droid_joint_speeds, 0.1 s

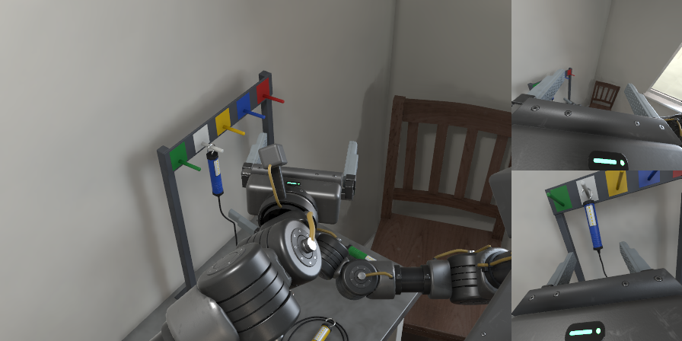R joints 27 17 -43 88 37 -11 -160, 716 -201 330, 98 3 22, 3 -100 -1, 80. L joints 105 29 -42 134 -64 -18 -38, 410 -8 765, 46 -89 -7, -89 -46 -2, 110. Torso joints 888. Camera 9 533 1329, 50 -55 -66, -77 -63 -7

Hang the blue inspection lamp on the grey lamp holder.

[-0.07, 0.03, 0.03, 0.15, 0.00, -0.04, -0.07, 0.27, 0.03, -0.02, -0.01, -0.01, -0.01, 0.00, 0.02, 0.00, -0.007]
